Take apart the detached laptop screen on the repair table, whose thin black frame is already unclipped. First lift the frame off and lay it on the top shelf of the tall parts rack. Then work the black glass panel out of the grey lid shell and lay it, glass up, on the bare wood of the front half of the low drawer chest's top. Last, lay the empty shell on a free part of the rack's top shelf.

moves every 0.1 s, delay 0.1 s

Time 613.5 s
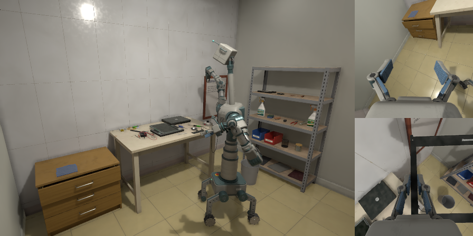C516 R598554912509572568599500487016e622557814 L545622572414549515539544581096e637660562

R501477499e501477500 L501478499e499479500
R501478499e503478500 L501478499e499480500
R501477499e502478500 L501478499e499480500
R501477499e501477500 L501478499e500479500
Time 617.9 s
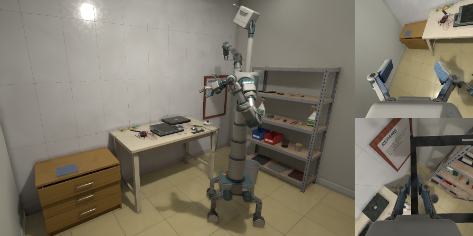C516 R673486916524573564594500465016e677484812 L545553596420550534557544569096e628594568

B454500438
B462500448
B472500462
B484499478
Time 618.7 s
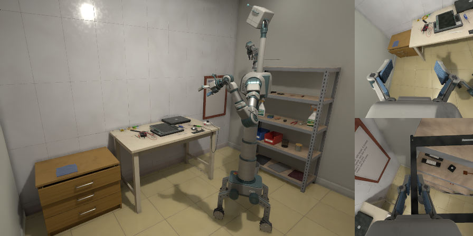C516 R737484902539572558584498446016e723484802 L545555617430550550571543556096e625594573

B462482443
B456479435
B453479431
B454480432
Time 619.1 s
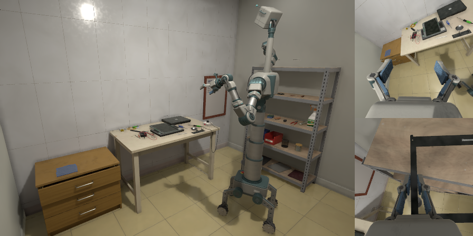C516 R800486888547572550573500431016e763485792 L558553643440550562579544542096e624594586

B458482438
B465485447
B474489460
B484494476
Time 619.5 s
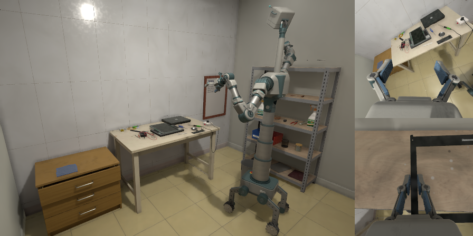C516 R848486867555573542561500421016e795483776 L569553664450550571585544529096e625594596

hold
hold
hold
hold
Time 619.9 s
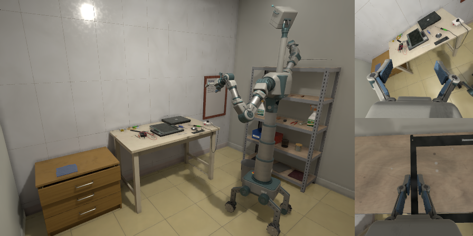C516 R849484863556572541560499420016e798483774 L567554664452550572586543528096e625594596

hold
hold
hold
hold
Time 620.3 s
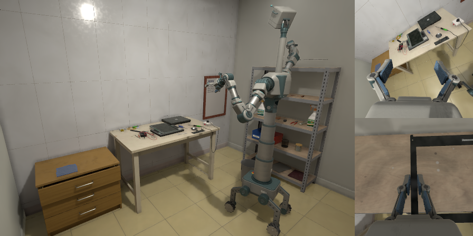C516 R850485864556572541560500420016e797484776 L569553665451550572585544527096e625594597

hold
hold
R502503496
R505510495
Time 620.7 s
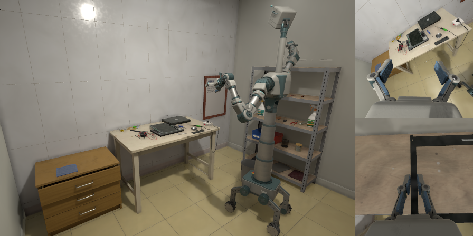C516 R850486864556572541559499420016e798484775 L569553665451550572586544527096e625594597

R509520495501501500500
R511528495
R510529496
R506524497
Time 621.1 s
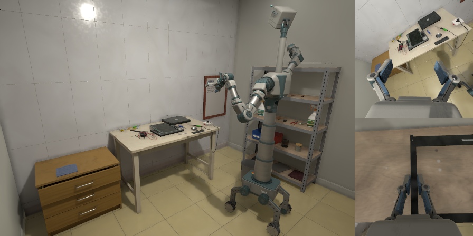C516 R854497863556572541559500419016e806487768 L569553665451550572586544527096e625594596

R502517498 L500499499
R499511498
hold
R499499497
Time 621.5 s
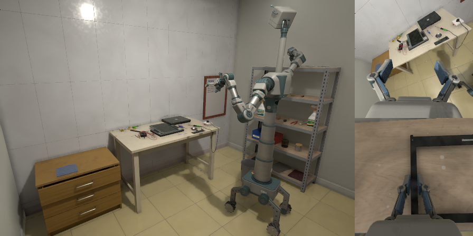C516 R855503863556572541559500419016e808488766 L569553665451550572586544527096e625594596

hold
R500498498
hold
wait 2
R499497498
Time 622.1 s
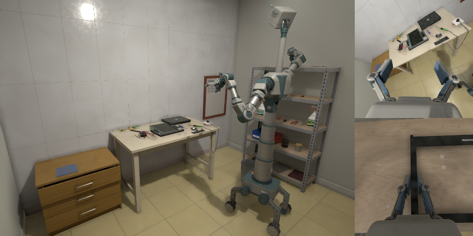C516 R855503863556572541559500419016e808488766 L569553665451550572586544527096e625594596

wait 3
R500499498
R500502498
R500503498
R500504498
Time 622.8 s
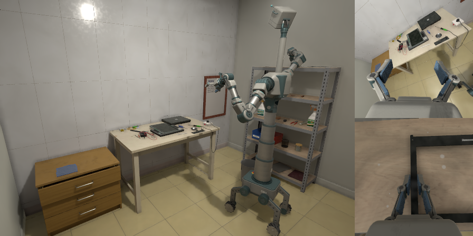C516 R855504863556572541559500419016e809488765 L569553665451550572586544527096e625594596

R499504498
R499504498
R500503498501501500500
R500498499500500500500
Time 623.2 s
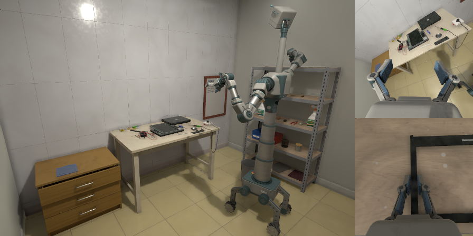C516 R855506863556572541559500419016e809489765 L569553665451550572586544527096e625594596

hold
hold
hold
hold
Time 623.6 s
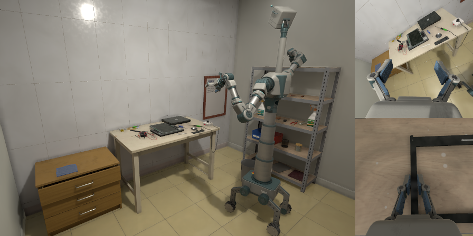C516 R855506863556572541559500419016e809489765 L569553665451550572586544527096e625594596

hold
R500498498500501500510
R500498498500501500506
hold
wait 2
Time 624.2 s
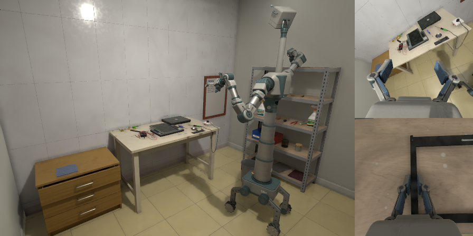C516 R855506863557572541558500419016e809489765 L569553665451550572586544527096e625594596

hold
hold
hold
R500494499500500500515
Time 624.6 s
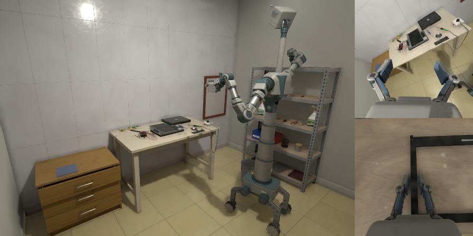C516 R855506863557572540558500419022e809488765 L569553665451550572586544527096e625594596

R500486499
R499477498500500500520
R499468498
R499467498
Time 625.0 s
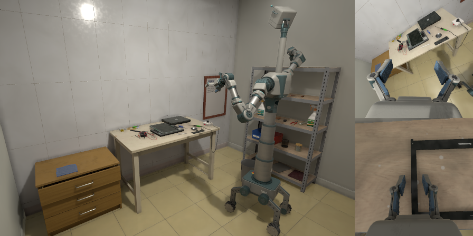C516 R855499863557572540558500419043e805487769 L569553665451550572586544527096e625594596

R499476498
R500486498501500500500
hold
R501497498500500500503
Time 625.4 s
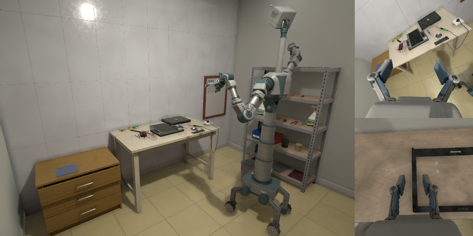C516 R855491863556572541558500419043e802486772 L569553665451550572586544527096e625594596

hold
hold
hold
hold
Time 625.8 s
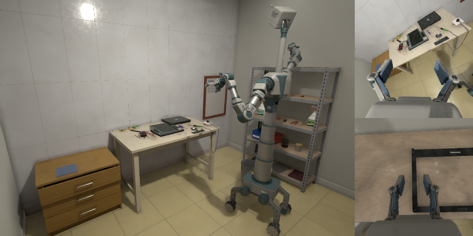C516 R855491863556572540558500419046e802486772 L569553665451550572586544527096e625594596

hold
hold
hold
R500498497
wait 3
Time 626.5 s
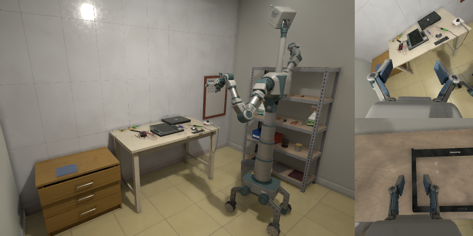C516 R855491863556572540558500419046e802486772 L569553665451550572586544527096e625594596

R494497499498497501500 L496499500500500504500
R487496500495493501503 L492498502500500508495
R475494502491486503500 L484497505501499515500
R463493503487480504503 L478496508500499522492
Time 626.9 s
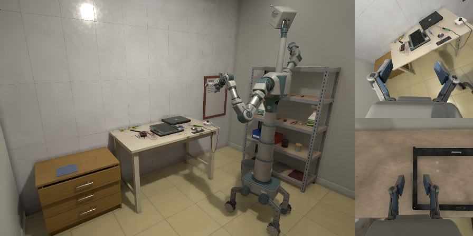C516 R849490863550576541567495426049e800485774 L565553666446544572580554528091e626596598

R452495502483473505500 L473495509498498529500
R446499501482469506503 L471495510496497534496
R443505499484466506500 L472495509493495536500
R442510496485465506503 L475495508491494536495
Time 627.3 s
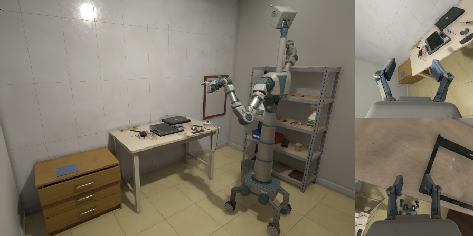C516 R831489864531587538589487457054e794484779 L554552671430523568552582525082e630603603

R442515492487463506500 L479496508488494536500e512513507
R441520490489463507500 L482497508486494537496e511509504
R440524488492463507503 L485497508484493537500e510507502
R440526487494463507505 L487499509482493537496e507505501
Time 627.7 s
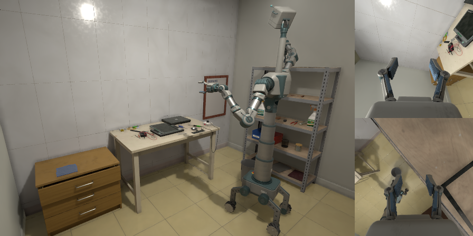C516 R805497862505595531599491511060e799485775 L545551675420496560501600508073e634607605

R441528485495463508500 L490500511481493537500e504502499
R441530483496463508503 L492501512480493536496e501499498
R442531482498464507500 L496503513479494536500e498496497
R443531480500466508500 L498504514479495536496
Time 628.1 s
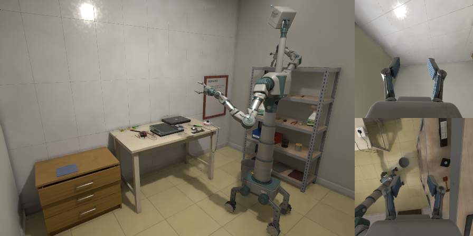C516 R780510856482596521579502561066e808494775 L540551680423471557451584476065e634607604

R444531478502466508500 L500506514479495536500
R444531477502467508505 L502507515479496535496
R444532477503467508500 L505510516478497535500
R445532476504468509500 L506511516479498535497
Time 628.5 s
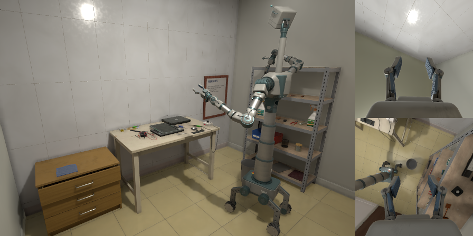C516 R756524847465593510541506591071e813508780 L540554687439455566420536451057e631604603

R445531474505468509500 L507514516480499534500
R446530472505468509504 L508516515480500533496
R446530471506469509500 L510518514480502533500
R446529470507470510500 L510521513481504532497
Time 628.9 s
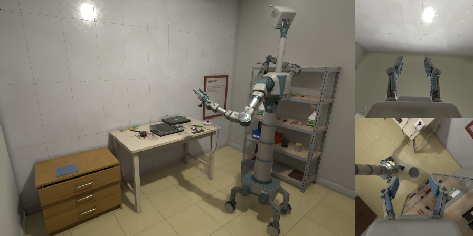C516 R734538836452588497494500600075e813521788 L543561695462453580418477448050e625600603

R446528469508470510503 L510523512482505531500
R446528468508470511505 L511525511482506531497
R446528467508470511500 L511526509482508530500
R447526466509470512500 L511527507483510529497e483487506
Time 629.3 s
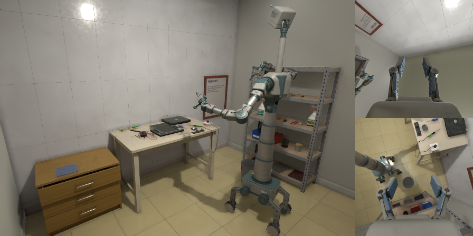C516 R711550823444581483453486587080e806534797 L548572701488467594437430467043e618594604

R448525465509471512500 L511529504484511528500
R448524464509471512505 L511530502484512527496
R448523463509471513500 L511530499485514525500
R448521462510471514500 L510531496485516524497
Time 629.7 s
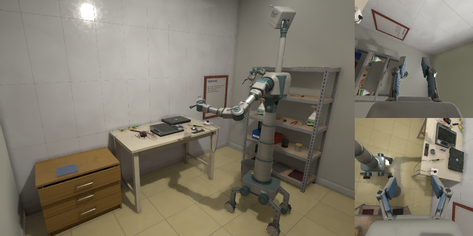C516 R689561809441575468425465557085e790553808 L552584703514492599468405496036e611589607

R449520461510472514500 L510531493485517522500
R449518460510472515504 L510529491486518520500
R449517459510472516500 L509526490488517517500
R449515458510472516500 L507522490490515514497
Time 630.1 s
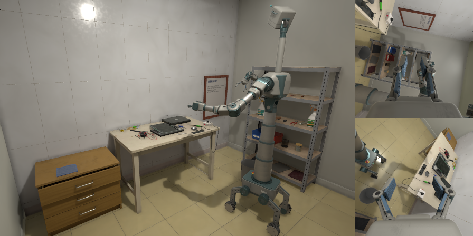C516 R667570792443568454419443516089e767570812 L556598701537520591501402521033e605584612

R450512458509473516503 L506515491492511510500
R451511458509473517505 L504508494495507506500
R451509457509473518500 L503502497497504503500
R452507457509473517500
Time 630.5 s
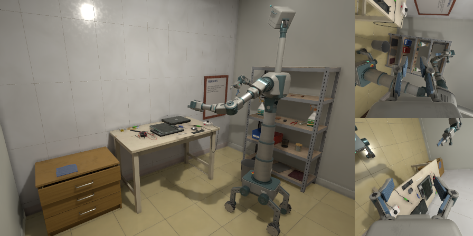C516 R645576774449562440437426477094e741580809 L558605698546534582516406529030e603582614

R457504461508476516500 L502498500500500500500
R464503467506480514500
R476501477504486510500
R486499487503492507500
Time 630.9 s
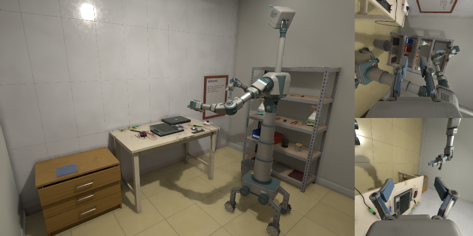C516 R628579758458558430466419453094e721583803 L558605698546534582517406530030e603582614

R495498495
hold
hold
L502498500
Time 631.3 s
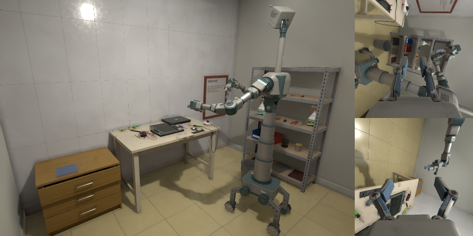C516 R625578756459558429472418450094e719583802 L558605698546534582517406530030e603582614

hold
hold
R502499501
R503499502 L504497500
hold
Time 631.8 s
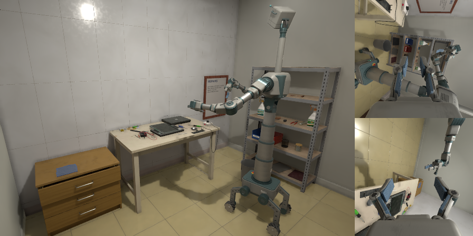C516 R625579756459558429471418450094e720583802 L558605698546534582517406530030e603582614

hold
hold
hold
B502501499
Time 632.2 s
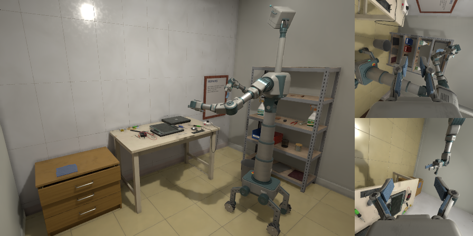C516 R625579757459558429471418450094e720583802 L558604698546534582517406530030e603582613

B505505497
B510509495
B515514493
L498500499 B520518491
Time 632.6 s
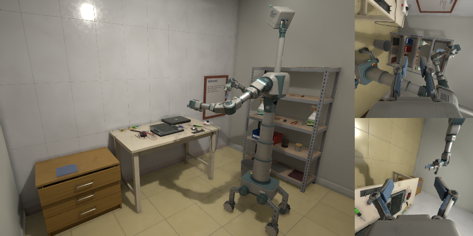C516 R622578758458557430471418451094e716583802 L555604701547534581517406529030e597582615

B524522488
B529526486
B533529484
B537532482
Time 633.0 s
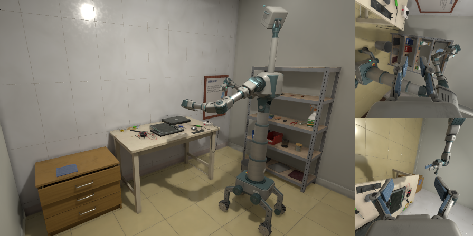C516 R606578763454557432469418452094e704583802 L536604708551534579519406529030e578582620

B541535480
B544538479
B547540478
B549543476
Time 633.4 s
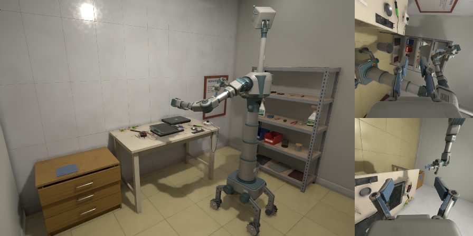C516 R589579770451558435466418454094e687583804 L515604719555534576520406528030e550582630

B552545475
B554546474
B555547474
B556548473
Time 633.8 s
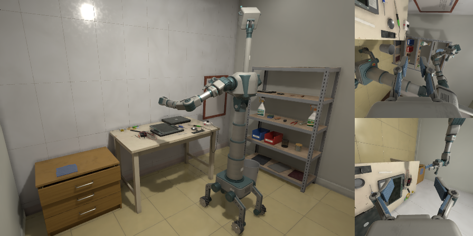C516 R565579780446558439462418456094e666583807 L488604735561534571522406526030e516582644

B556549473
B556548473
B556548473
B555547473
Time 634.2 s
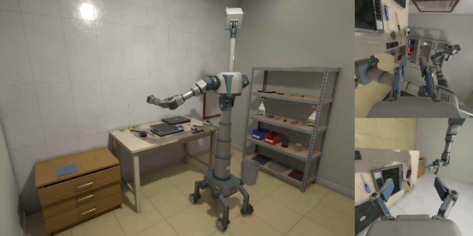C516 R541579793441558443459418460094e645583812 L461604755567534566524406524030e481582662

B553546474
B552545475
B550543476
B547541478
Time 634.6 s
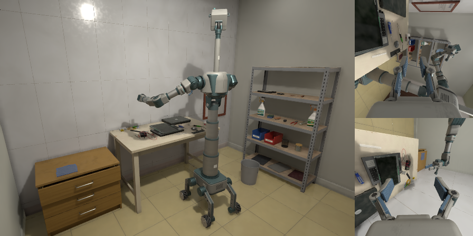C516 R520579807437558448456418463094e625583818 L437604775572534561526406522030e450582680

B544538479
B541535480
B537532482
B533529484
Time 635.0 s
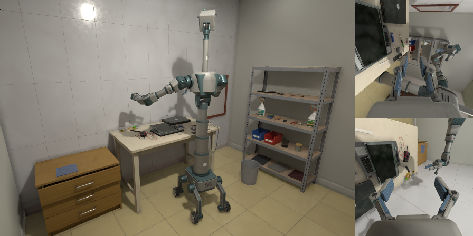C516 R502579821434558452453418466094e610583824 L417605795576534556527406520030e427582697

B529526486
B524522488
B519518490
B515513493
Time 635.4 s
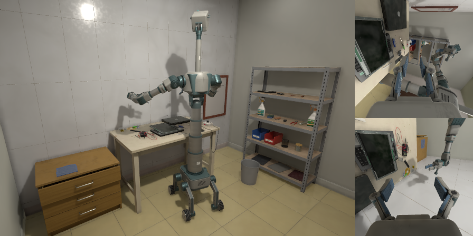C516 R494579828432558454452418467094e600583828 L409605804577534554528406520030e413582708

B511509495
B506505497
hold
hold
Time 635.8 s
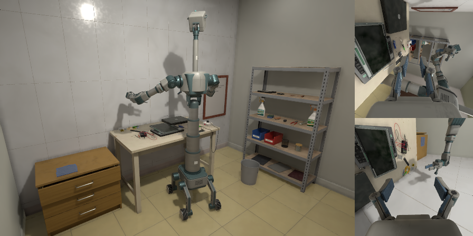C516 R492579830432558455452418468094e598583829 L406605807578534553528406519030e409582711

hold
hold
hold
hold
